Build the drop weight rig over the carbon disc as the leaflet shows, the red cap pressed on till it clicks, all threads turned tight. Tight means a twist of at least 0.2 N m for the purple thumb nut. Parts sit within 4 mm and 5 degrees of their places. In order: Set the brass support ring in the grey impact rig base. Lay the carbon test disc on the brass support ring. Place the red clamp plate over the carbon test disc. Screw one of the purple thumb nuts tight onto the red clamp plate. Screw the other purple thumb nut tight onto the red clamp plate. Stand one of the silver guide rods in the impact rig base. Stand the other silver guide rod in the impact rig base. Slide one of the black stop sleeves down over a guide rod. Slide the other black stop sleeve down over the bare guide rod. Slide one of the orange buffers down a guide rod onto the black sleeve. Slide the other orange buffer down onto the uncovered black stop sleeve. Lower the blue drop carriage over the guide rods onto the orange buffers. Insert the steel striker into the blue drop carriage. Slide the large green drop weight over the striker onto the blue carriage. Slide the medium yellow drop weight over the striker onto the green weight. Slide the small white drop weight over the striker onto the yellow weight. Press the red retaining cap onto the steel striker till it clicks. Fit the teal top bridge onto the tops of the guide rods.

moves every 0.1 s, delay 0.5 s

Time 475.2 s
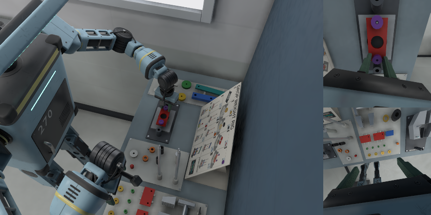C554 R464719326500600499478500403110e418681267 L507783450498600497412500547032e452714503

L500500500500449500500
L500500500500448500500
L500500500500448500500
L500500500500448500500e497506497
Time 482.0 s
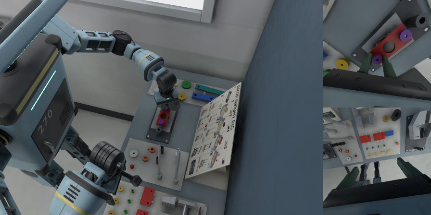C554 R464719326500600500478500403110e418681267 L507784451500600500408500460032e450718502

L500500500500445500500
L500500500500445500500
L500501500500445500500
L500500500500444500500
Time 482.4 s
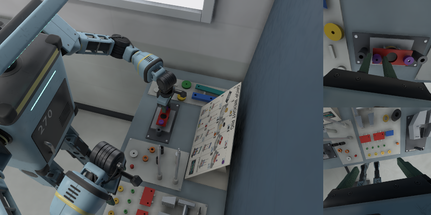C554 R464719326500600500478500403110e418681267 L507783451500600500467500406032e448722500

L500500500500444500500
L500500500500444500500
L500500500500446500500e495511492
L500500500500454500500
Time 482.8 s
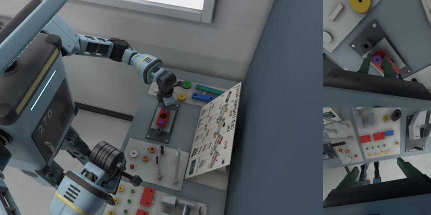C554 R464719326500600500478500403110e418681267 L507783451500600500546500411032e446726498

L500500500500467500481
L500500500500494500500
L500500500500520500500
L500500500500540500500
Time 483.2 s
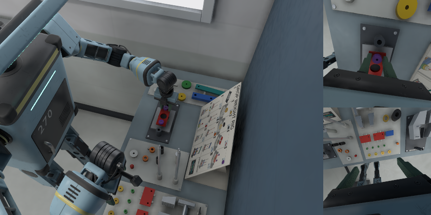C554 R464719326500600500478500403110e418681267 L507783451500600500596500474032e444732494

L500500500500551500500
L500500500500556500500
L500500499500556500500e507485511
L500500499500556500500
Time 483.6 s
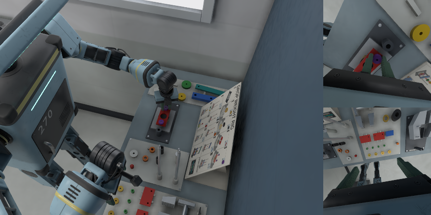C554 R464719326500600499478500402110e418681267 L507783451500600500598500517024e442734492

L500500499500556500500
L500500500500555500500
L500500500500556500500
L500500499500556500500
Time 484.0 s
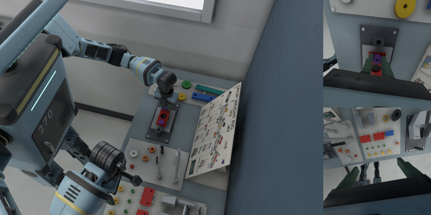C554 R464719326500600499478500403110e418681267 L507783451499600500587501451023e445730496

L500500499500556500500
L500500499499556500500
L500500500500556500500
L500500500500556500500
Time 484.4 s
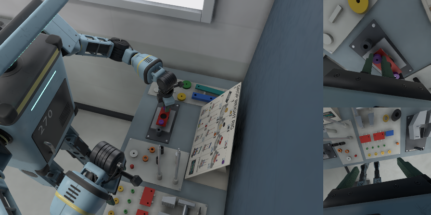C554 R464719326500600499478500403110e418681267 L507783451500600501523501403023e447725499

L500500500500556500500
L500500500500556500500
L500500500500556500500
L500500500500556500500e505489502
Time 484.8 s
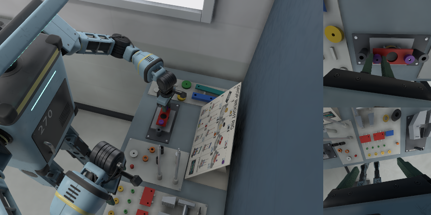C554 R464719326500600499478500402110e418681267 L507783451500600501436500423023e450720501

L500500500500556500500
L500500499500556500500
L500500499500556500500
L500500499500556500500
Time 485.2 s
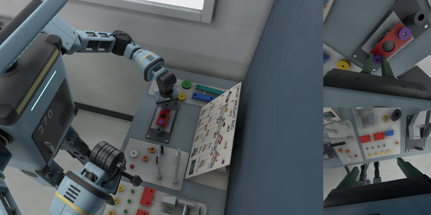C554 R464719326500600499478500403110e418681267 L507783451500600500401500485023e451717502

L500500499500556500500
L500500499500556500500
L500500499500554500500
L500500499500547500500
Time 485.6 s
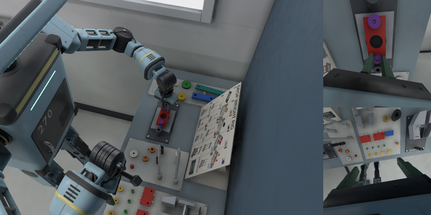C554 R464719326500600499478500403110e418681267 L507784451500600500428500570023e453713503

L500500499500537500500
L500500499500521500500
hold
hold
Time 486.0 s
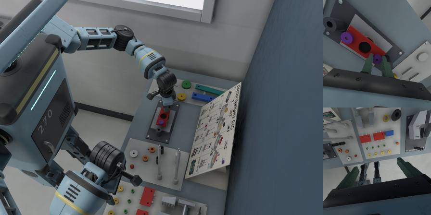C554 R464719326500600499478500403110e418681267 L507784451500600500492500600023e454711504

hold
L500500499500486500510
L500500499500471500509
L500501500500457500500e500502500
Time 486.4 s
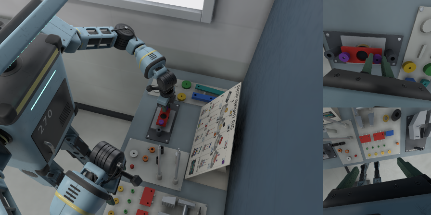C554 R464719326500600499478500402110e418681267 L507784451499600500544500590023e454709504

L500500500500448500500
L501499500500445500500
L501499500500444500500
L500501500500445500500
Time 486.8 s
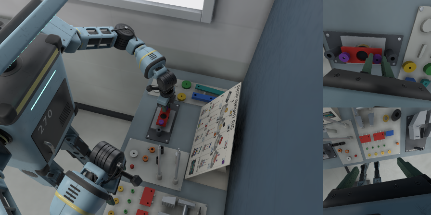C554 R464719326500600499478500403110e418681267 L507783451500600500533500594033e454710503

L499501501500444500500
L499500500500444500500
L500500500500444500500
L500500500500444501500
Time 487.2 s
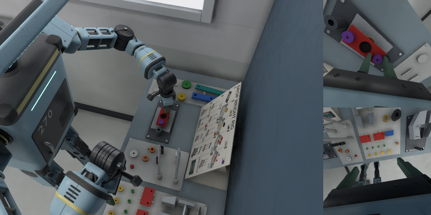C554 R464719326500600499478500402110e418681267 L507783451500600500469500595032e454711504

L501500500500444500500
L500500500500444500500e498505498
L500500500500444500500
L500500501500444500500
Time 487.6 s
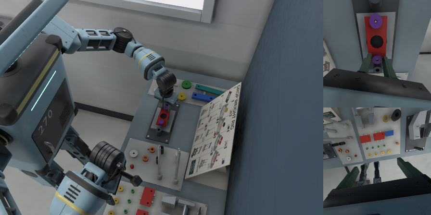C554 R464719326500600499478500403110e418681267 L507784451500600500405500533032e451715503

L500500500500444500500
L500500500500444500500
L500500500500444500500
L500500500500444500500
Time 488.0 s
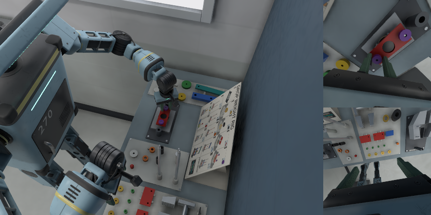C554 R464719326500600500478500403110e418681267 L507784451500600500408500462032e451718502

L500500500499444500500
L500500500499444500500e496509496
L499500500500445500500
L500500500500444500500
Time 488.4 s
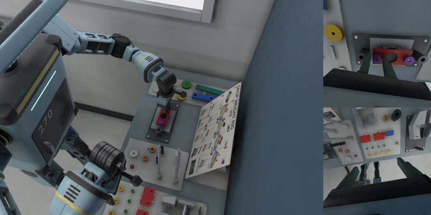C554 R464719326500600500478500403110e418681267 L507783451500600501465501406032e449721501

L500500500500444500500
L500500500500444500500
L500500500500446500500
L500500500500453500500e495509492
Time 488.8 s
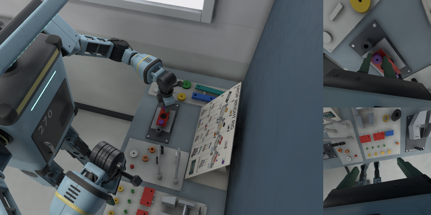C554 R464719326500600500478500402110e418681267 L507783451500600500546500411032e446726499

L500500500500466500481
L500500500500493500500
L500501500500521500500
L500500500500541500500
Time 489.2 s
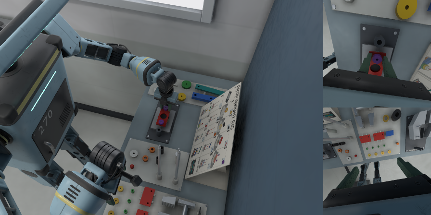C554 R464719326500600499478500402110e418681267 L507783451500600500596500473032e444731495

L500500500500551500500
L500500500500555500500
L500500500500556500500
L500500500500556500500e507486509
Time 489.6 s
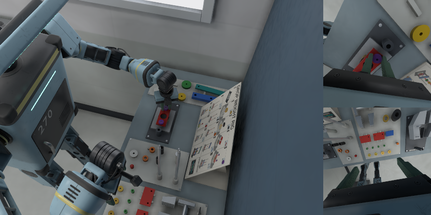C554 R464719326500600500478500403110e418681267 L507783451500600500599500514024e443733493

L500500500500556500500
L500500500500556500500
L500500500500556499500
L500500500500556499500
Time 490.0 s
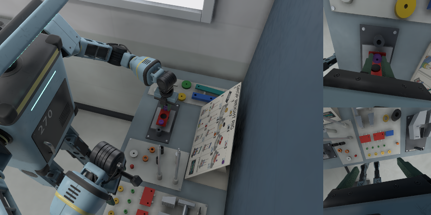C554 R464719326500600500478500403110e418681267 L507783451500600500588500452024e445730496

L500500499500556500500
L500500499501556500500
L500500499500556500500
L500501499500556500500
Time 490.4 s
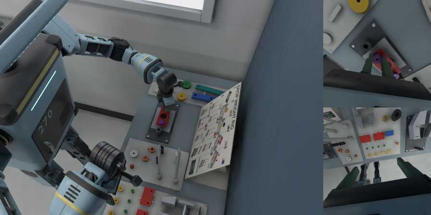C554 R464719326500600499478500403110e418681267 L507783451499600500524500403023e447724499

L500501499500556500500e505489503
L500501499500556500500
L500501499500556500500
L500501499500555500500
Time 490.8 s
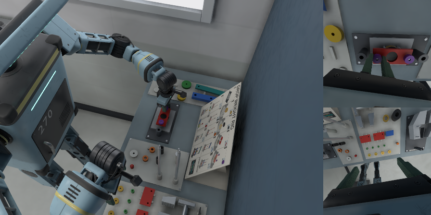C554 R464719326500600499478500402110e418681267 L507783451500600500445500416023e449720501

L500501499500555500500
L500501499500556500500
L500501499500557500500
L500501499500556500500
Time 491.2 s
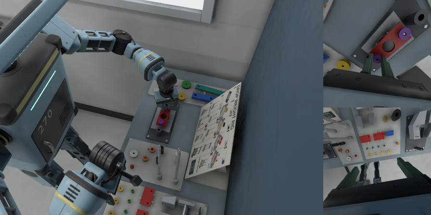C554 R464719326500600499478500403110e418681267 L507783451499600500401500484023e451716502

L500501499500556500500
L500501499500556500500
L500501499500554500500
L500501499500547500500
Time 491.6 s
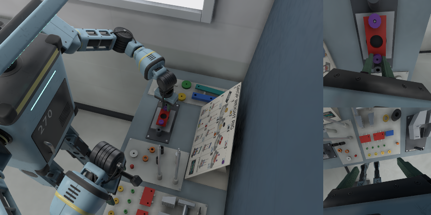C554 R464719326500600499478500403110e418681267 L507783451500600500421499561023e453713503

L500501499500537500500e503493501
L500501499500521500500
hold
hold
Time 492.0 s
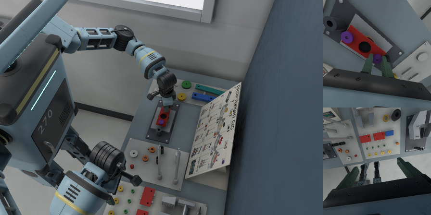C554 R464719326500600499478500403110e418681267 L507784451500600500492500600023e454711503

L500500500500500500500
hold
hold
hold
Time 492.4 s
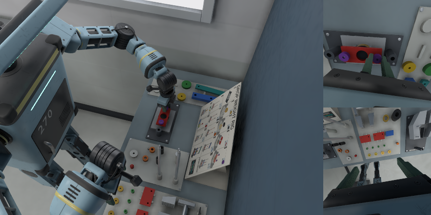C554 R464719326500600499478500403110e418681267 L507784451499600500544500590023e455708504

L500500499500486500510
L500500499500470500509
L500501500500457500500
L500500500500449500500
L500500500500445500500
L500500500500444500500
